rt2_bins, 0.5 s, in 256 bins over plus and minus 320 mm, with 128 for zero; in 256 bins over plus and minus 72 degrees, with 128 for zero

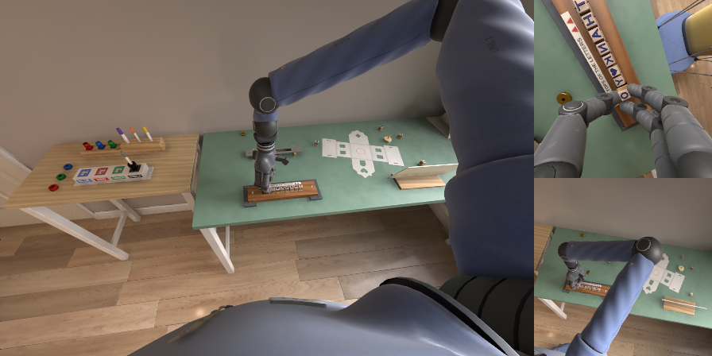R 590 -74 857, -13 1 -99, -86 50 12, 3, tips 0 -14 176, 15 16 178, -15 6 176. Base. Camera 132 -15 1483, 62 -8 -78, -14 -99 0

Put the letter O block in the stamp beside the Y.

0 128 129 127 114 134 129 255 128 128 128 128 128 128 128 128 128 128 128 128
